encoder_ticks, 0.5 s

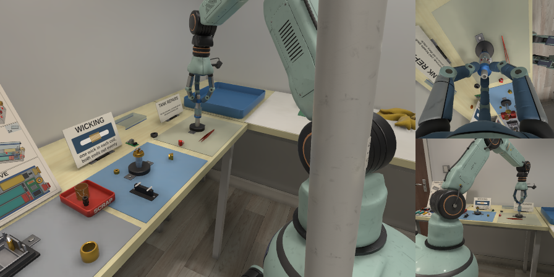R joints 21 25 81 5 65 -167, 504 -184 124, 0 1 -100, -82 57 1, 22, tips 0 -19 147, 16 9 146, -17 10 146. Torso joints 164. Base. Camera -125 475 407, 59 -68 -44, -73 -68 6
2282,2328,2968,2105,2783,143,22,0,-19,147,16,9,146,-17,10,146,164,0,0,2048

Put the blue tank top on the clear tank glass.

2284,2330,2973,2106,2775,142,7,0,-9,142,2,1,139,-5,2,140,164,0,0,2048
